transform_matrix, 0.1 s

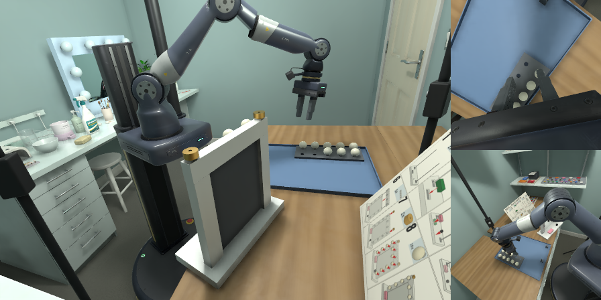R 457 368 170, -8 -20 -98, -96 28 2, 38. Base. Camera 843 -413 454, -66 62 -43, 72 68 -12
matrix: -0.270 -0.960 -0.077 0.457 -0.938 0.280 -0.203 0.368 0.217 0.017 -0.976 0.170; gripper: 0.038
base: 0.000 0.000 0.000

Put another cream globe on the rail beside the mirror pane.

matrix: -0.304 -0.950 -0.078 0.450 -0.924 0.314 -0.218 0.399 0.232 0.006 -0.973 0.129
